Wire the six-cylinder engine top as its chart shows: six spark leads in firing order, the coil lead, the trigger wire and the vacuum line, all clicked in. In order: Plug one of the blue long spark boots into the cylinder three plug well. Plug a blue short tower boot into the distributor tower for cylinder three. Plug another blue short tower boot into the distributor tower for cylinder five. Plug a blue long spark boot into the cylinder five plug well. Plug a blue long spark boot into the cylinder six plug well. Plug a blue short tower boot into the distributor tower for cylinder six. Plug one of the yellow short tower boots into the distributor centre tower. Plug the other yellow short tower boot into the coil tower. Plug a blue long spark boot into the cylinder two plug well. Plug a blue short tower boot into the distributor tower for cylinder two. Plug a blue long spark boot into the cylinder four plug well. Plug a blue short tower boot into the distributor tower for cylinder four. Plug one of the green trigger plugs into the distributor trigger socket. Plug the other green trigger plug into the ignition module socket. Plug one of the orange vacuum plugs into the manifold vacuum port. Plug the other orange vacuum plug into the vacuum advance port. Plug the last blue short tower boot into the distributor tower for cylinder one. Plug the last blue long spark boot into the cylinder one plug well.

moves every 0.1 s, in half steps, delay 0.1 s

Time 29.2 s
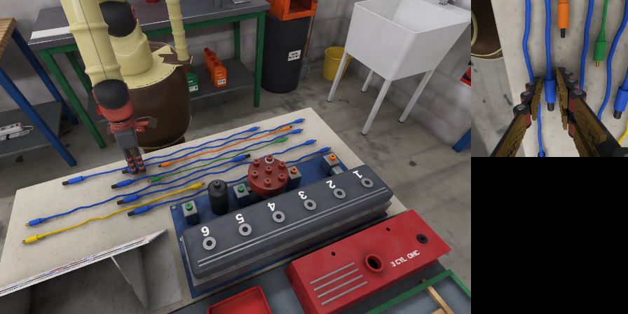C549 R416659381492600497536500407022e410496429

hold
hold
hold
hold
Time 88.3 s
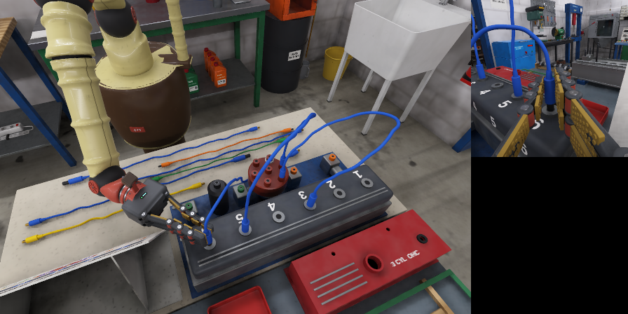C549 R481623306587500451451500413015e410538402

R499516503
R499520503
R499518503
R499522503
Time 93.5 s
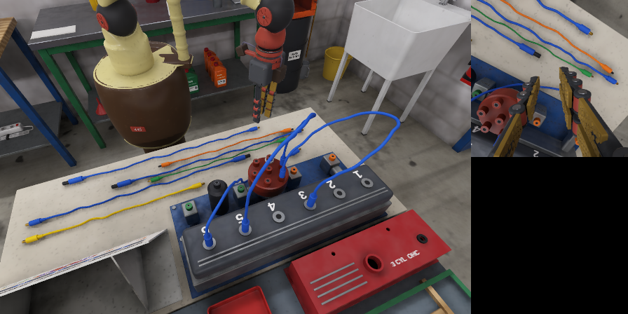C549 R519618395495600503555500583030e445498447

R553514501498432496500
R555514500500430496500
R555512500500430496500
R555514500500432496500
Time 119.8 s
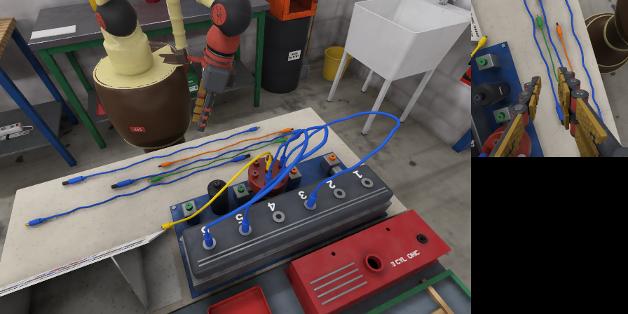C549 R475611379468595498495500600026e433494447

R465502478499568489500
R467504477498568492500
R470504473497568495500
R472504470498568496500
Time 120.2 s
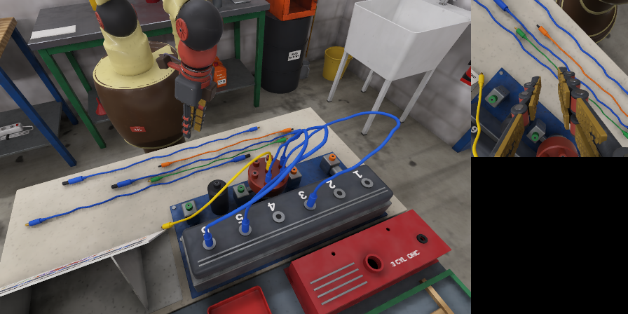C549 R468613374478597511545500590026e428495442

R474504469498568496500
R473506467499568498500
R475506466500568500500
R476508465501568502500
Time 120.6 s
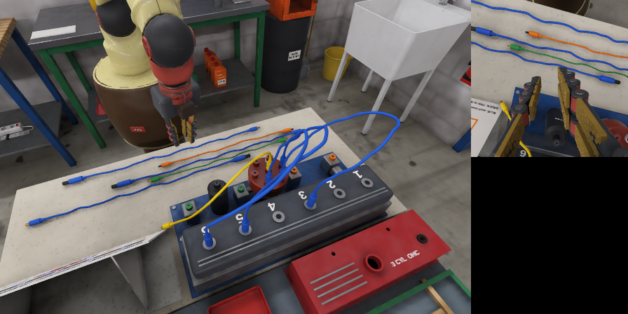C549 R463614367487597520583499556026e425496435

R478508464501568502500
R479506461503566501500
R478506460504566500500
R478508460504568500500
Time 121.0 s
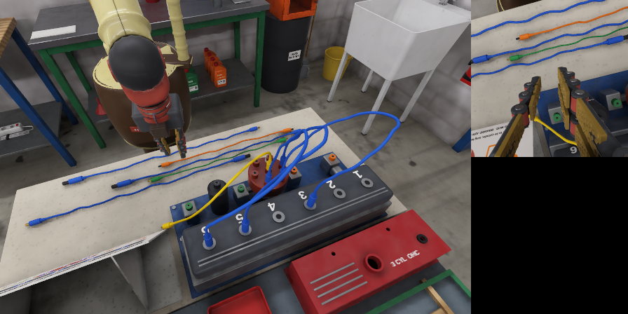C549 R458617358497597526600500510026e422500427

R479510461504568498500
R481508460504568498500
R481506460505568497500
R481506460504568495500
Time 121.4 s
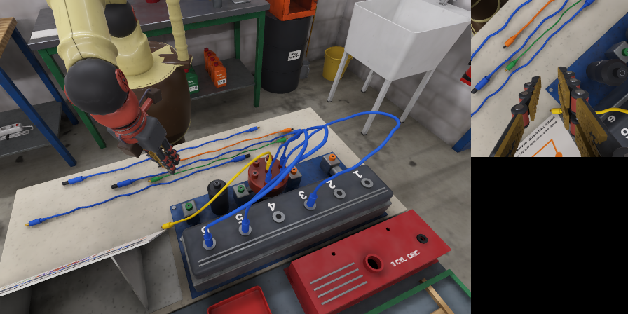C549 R455619350510596527594500466026e418503420

R479508461504568495500
R479508461504568495500
R480508463503568494500
R480510463502568495500
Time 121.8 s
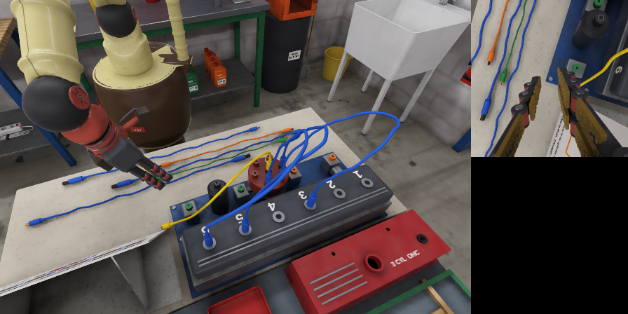C549 R450622340527594521561501421026e412505416

R482510462502568495500
R482512462501568493500
R482520462499568494500
R482538467499562494500
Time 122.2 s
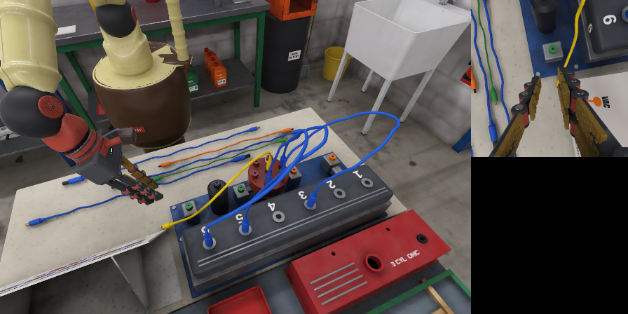C549 R447625332538592506515501401026e407505416

R486562474498550496500
R490576482499534498500
R496572493
R497548499
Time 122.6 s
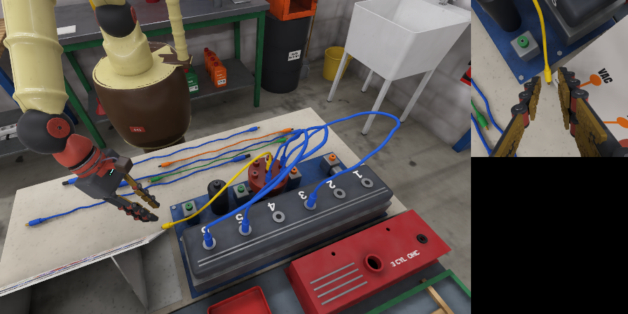C549 R445637327540592495484501401026e406509414

hold
R498498505497500499500
R498496505
hold
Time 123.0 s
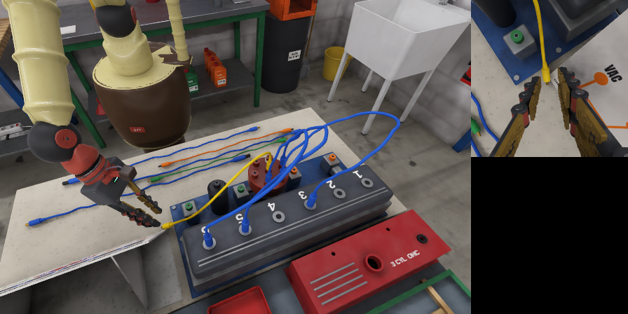C549 R444643327540591493483500402026e406512412

hold
R503504501500498500494
R508512502500496500500
R513522502499494498500
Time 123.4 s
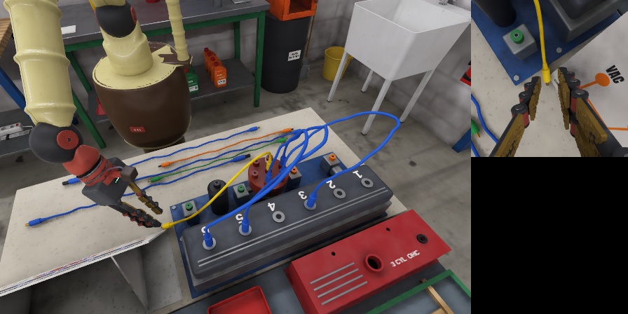C549 R445644327540591493484500401026e406512411

R514528501499494498504
R515532503499494498500
R514532501499496498500
R513530502
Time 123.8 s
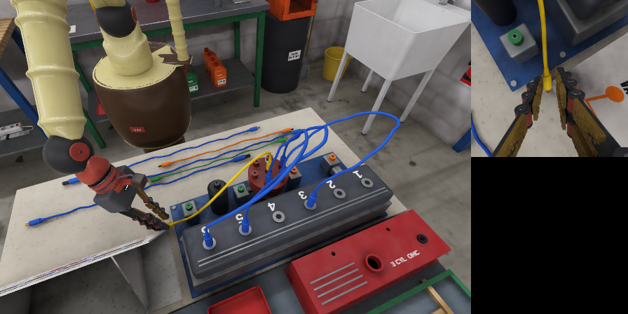C549 R449651326541591495488500401019e408516408

R513528502499498498500
R512524501
R509516500500500500500
hold
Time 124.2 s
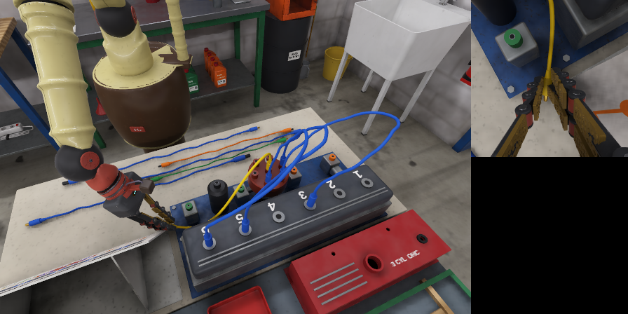C549 R451656327542591495489500401018e409520406

hold
hold
R491490500500500500510
R483472502
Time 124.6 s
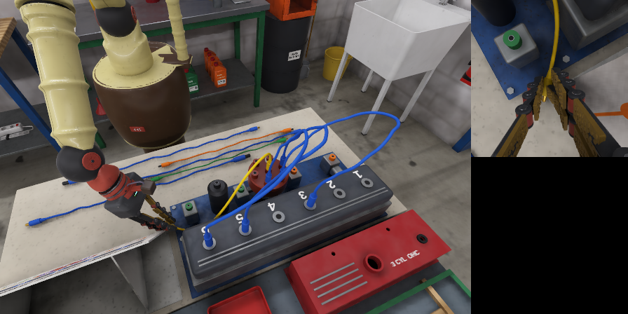C549 R451656326541591496489500401018e410521405

R474454503
R472442506
R474444507
R480456504
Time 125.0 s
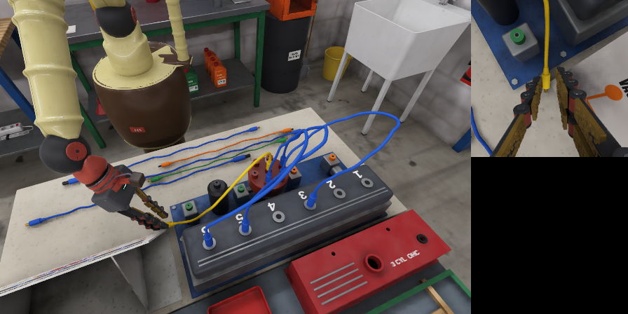C549 R448649327541591496489500401022e407516408

R489476501500500500500
hold
R499498503
hold
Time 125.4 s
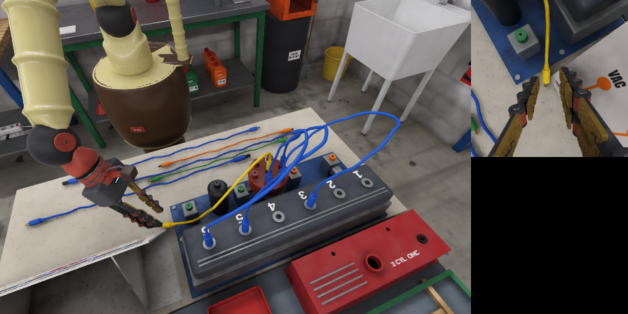C549 R445644327541591495489500401030e406513411

hold
hold
R498496505
R498496505
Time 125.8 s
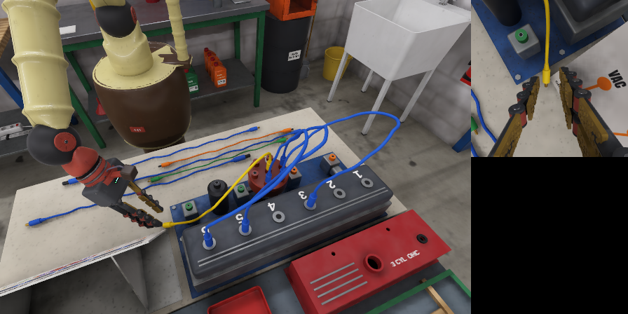C549 R445644327541591495489500401030e406513411

hold
hold
R502502504501502502489
R506510503500506504500
R513520502501508506500
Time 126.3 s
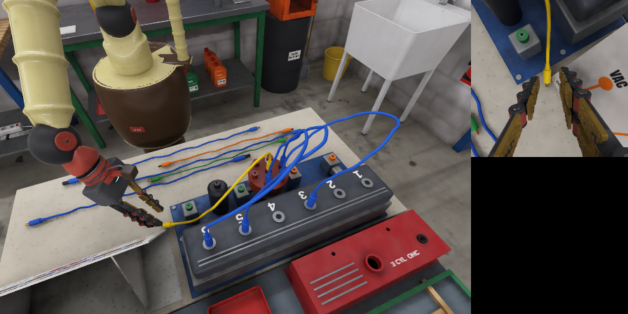C549 R445644327541591495488500401030e406512411

R515526503501510506500
R517532502501510506500
R515534503498508505500
R513530502500504504500
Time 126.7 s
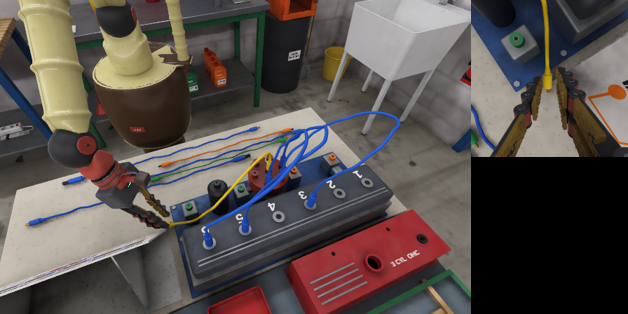C549 R449650327536593494482501402019e410515409

R510524501
R509522500500502500500
R504518500
R500510500
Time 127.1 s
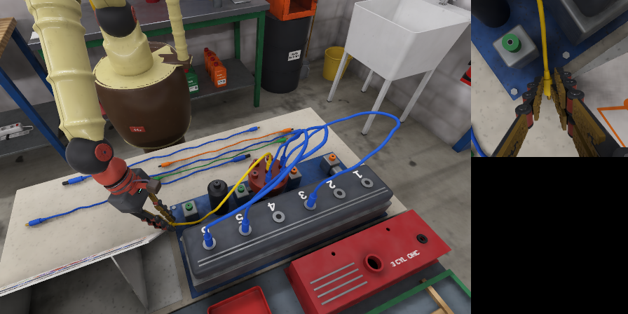C549 R451655328534594493480500402018e412518407

hold
hold
hold
hold
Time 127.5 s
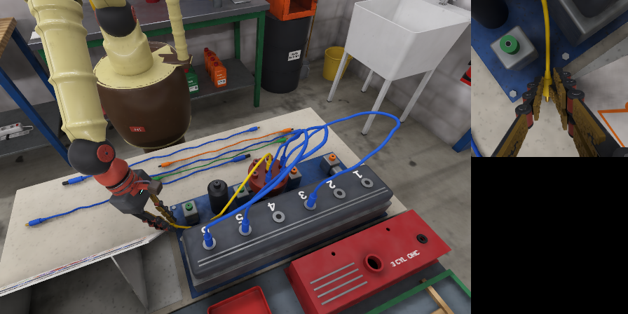C549 R452656327534594493479500402018e412518407

R499506503
R499504503499502503500
R499502503501502506500
R501500502502504508500
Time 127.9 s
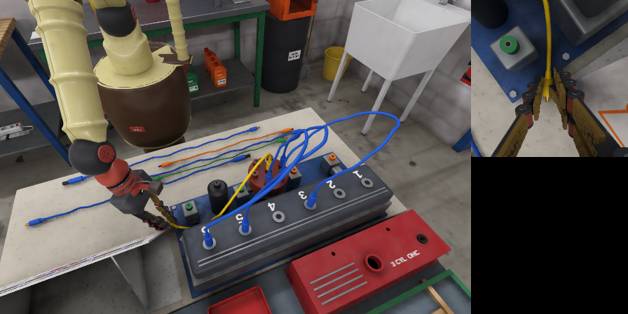C549 R452656327533594493479500402018e413518407

R501498502503504510500
R501496502501504511500
R500494504501504511500
R500494504503504510500
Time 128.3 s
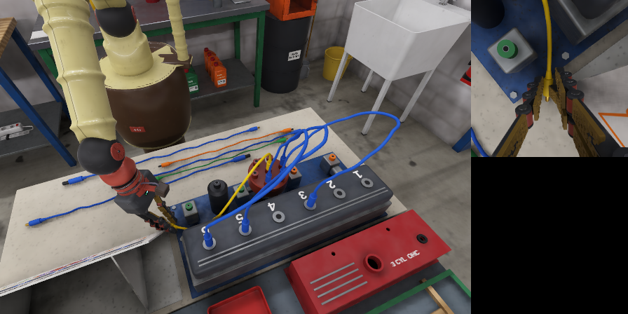C549 R452657327527596494477500403018e415517406

R503496505503504510500
R502498504501504511500
R503500505501504511500
R503502510502504508500
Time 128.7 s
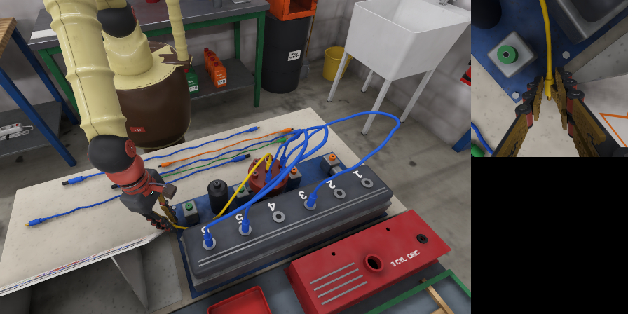C549 R453656327518598495473500404018e418517406

R504504512503502505500
R503506514
R505508518
R505512518
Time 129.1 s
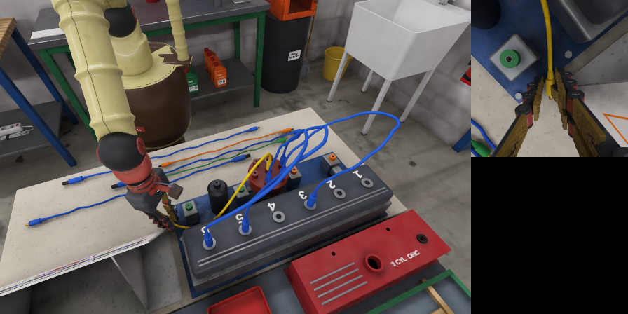C549 R453656329513599496472500404019e421517407

R506518515
R503520514
hold
hold
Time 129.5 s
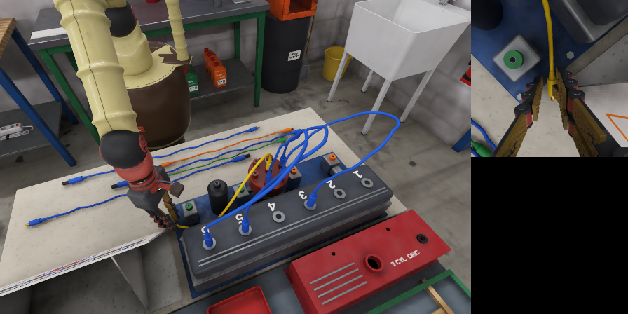C549 R454656329513599494472498404020e421516407

hold
hold
R498496513504500498509
R496474514
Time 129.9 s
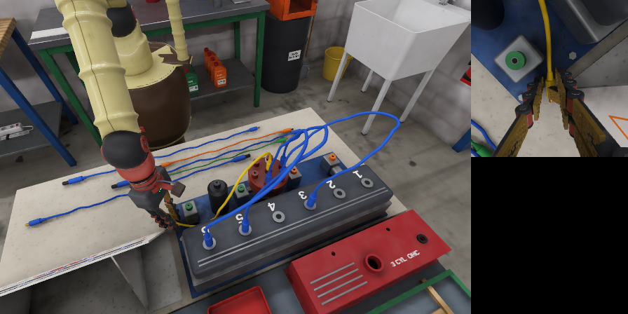C549 R454657330513599495472499404018e421517407

R491454509
R489440506500500500500
R489444506
R492454502
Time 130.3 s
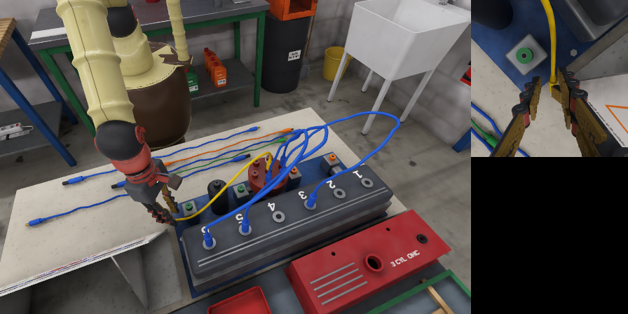C549 R454651331513599496472500404025e420512411

R495474503
hold
hold
hold
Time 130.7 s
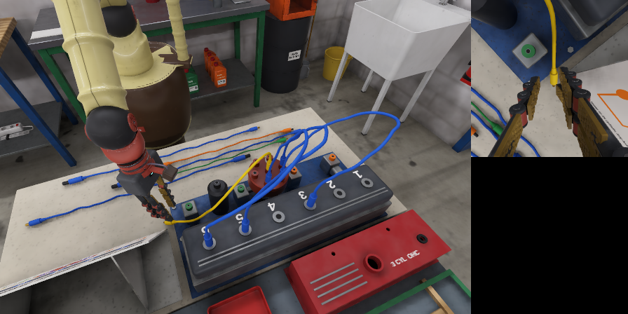C549 R453644332513599496472500404029e419509413

hold
hold
R496498500498500496490
R493500499498500492500
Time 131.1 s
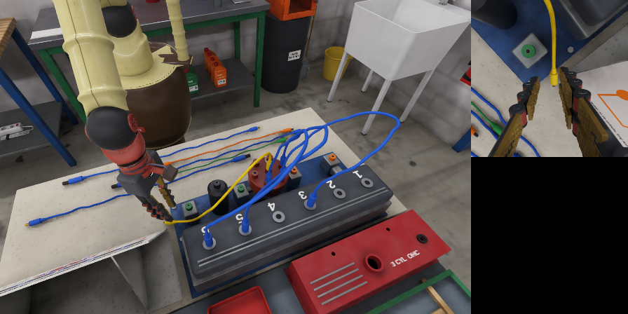C549 R453644332513599496472500404030e419509413

R490502499497502486500
R487504498496502484500
R486508499495502482500
R487512498494502481500
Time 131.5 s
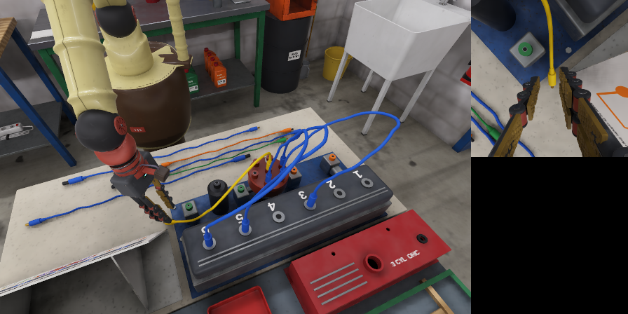C549 R451645331521598494471500404028e415509413

R495524496493500483500
R502536495496500488500
R510540497
R510532497
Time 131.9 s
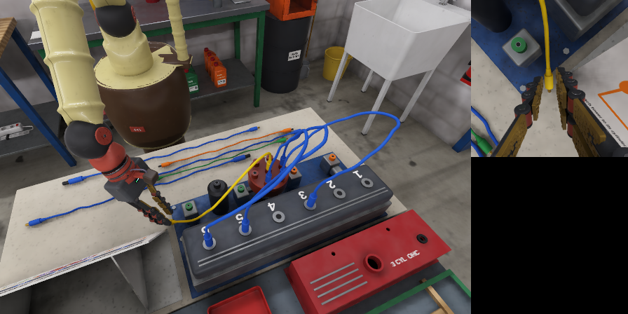C549 R450651330532594490471500404020e412512411

R509524500
R505516502
R503508501
hold
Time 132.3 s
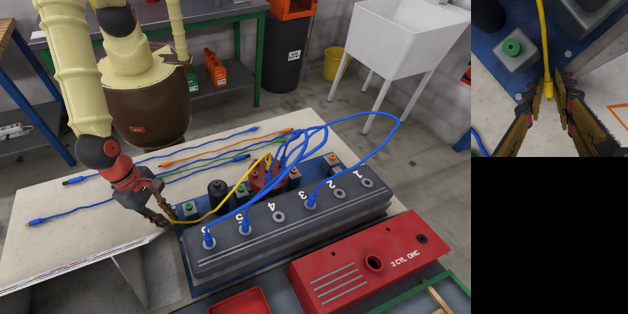C549 R452657329532594490470500405019e413516408

Re498522508
Re498520508
hold
hold
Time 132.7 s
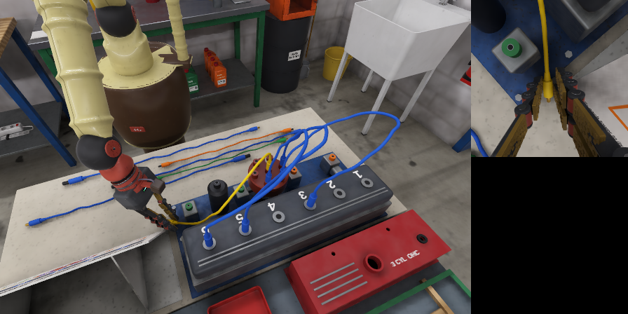C549 R452657329532594490470500405019e413518409

R498500501499500498490
R498500501499500498490
R498500501500500500490
hold
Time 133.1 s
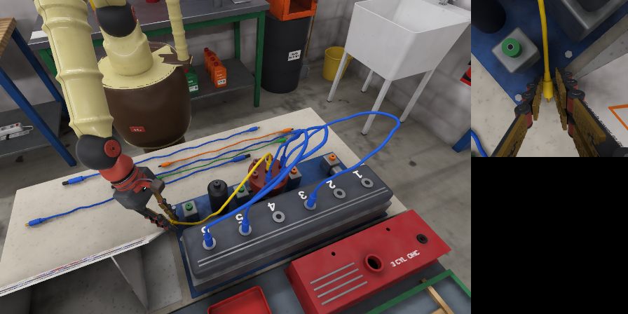C549 R452657329533594490470500405019e413518409

hold
R498500496497500499492
R498498496497500499493
R498498496497500499493
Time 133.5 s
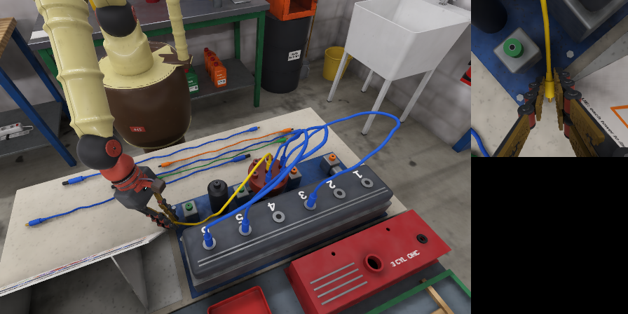C549 R453657330532594490470501405014e413518409

R498498496498500501493
hold
R496494497
R496476497498500496500
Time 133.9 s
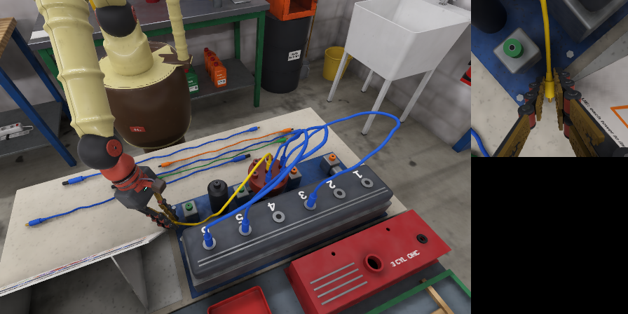C549 R453657330532594490470500405013e413518409

R498450496497500495500
R502422504494500485500
R508408514492500473500
R516410521488500461500
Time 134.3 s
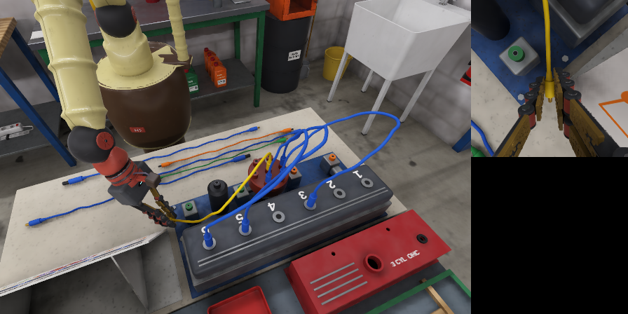C549 R453649329537592488470500405013e411513414

R527422524487500455500
R533434523486500453500
R536440524487500450500
R535442527487500450500
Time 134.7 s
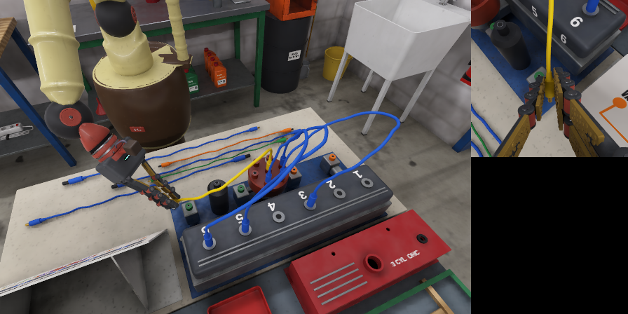C549 R458633333562576480469500405013e405509425

R536440528485500451500
R538440527483500452500
R538442527484500450500
R539448526485500451500
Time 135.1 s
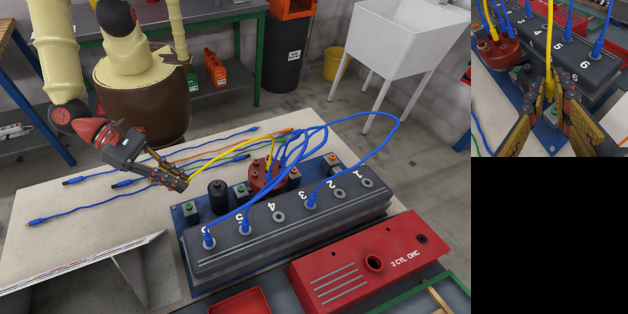C549 R467621338583549472468500405013e402512431

R539456522486500453500
R543478516486500457500
R543504508487500464500
R536526503491500475500
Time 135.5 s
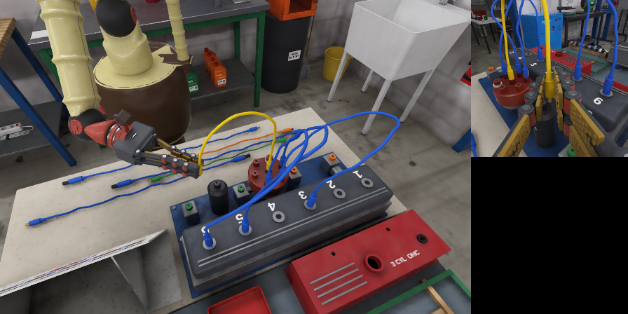C549 R476613342593517468468500405013e403519430

R525532500497502486500
R512520501
R502506504499500498500
Re502514508
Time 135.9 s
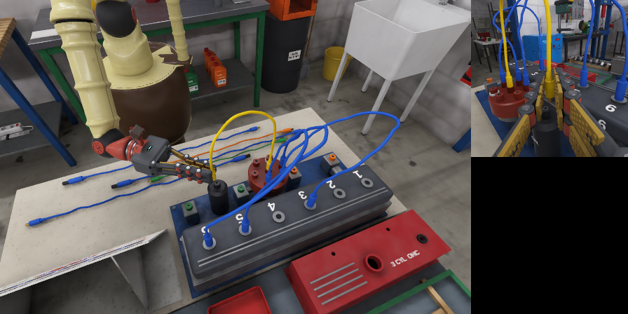C549 R482619342594504467467501406013e406529424

hold
Re501510506
hold
hold
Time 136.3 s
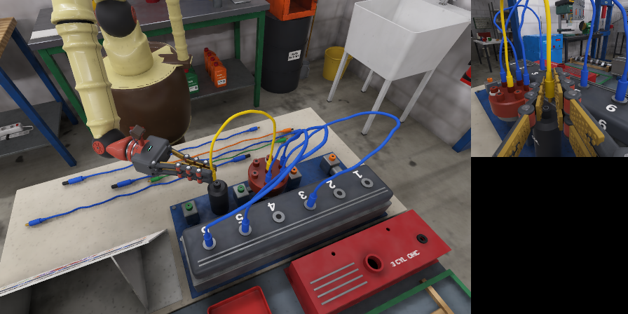C549 R481619342594504467467500405013e406530425

hold
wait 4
R504500507
R507504512
R506508511
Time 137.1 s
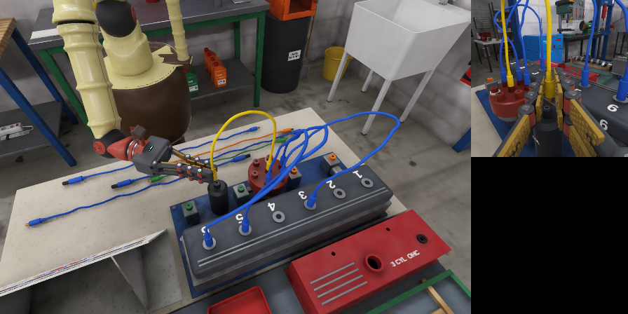C549 R482620343594504468468500405013e406530425

R501508506
R497508504
R496506502
R496506502
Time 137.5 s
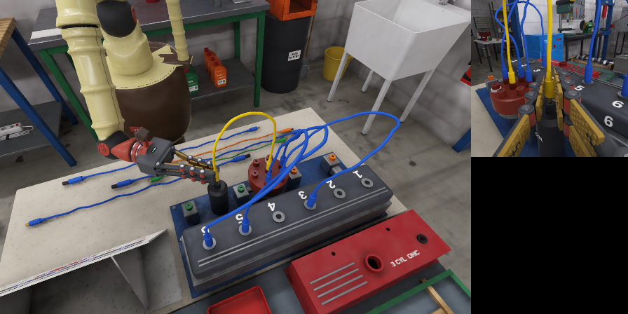C549 R483622344594504468468500405013e407532424

R499506503
hold
hold
hold
R499506503
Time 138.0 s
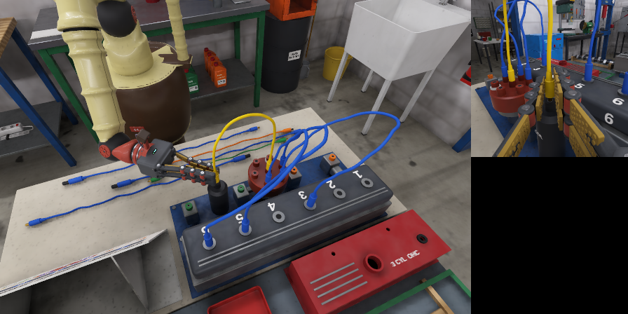C549 R483623344594504467467500405013e407533423

R499514503
R498518501
R498518501
R499518503
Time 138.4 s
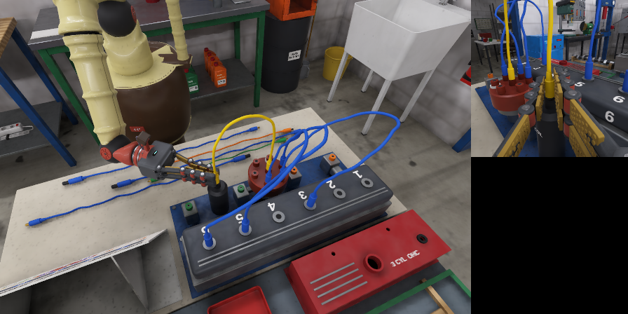C549 R483625344595503468468500405013e407534422

R499510503
R499500503
R499492503
R499490503
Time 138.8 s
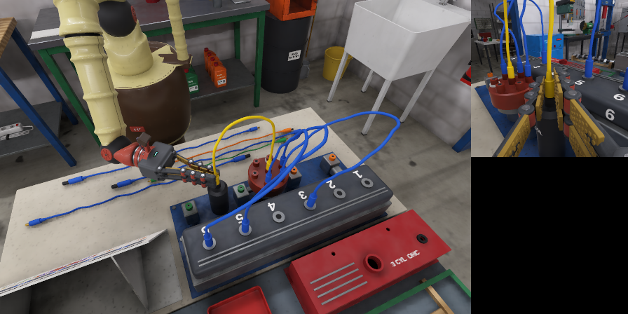C549 R483626344595504468468500405013e407535422

R497490504
hold
hold
R497494504500500500500
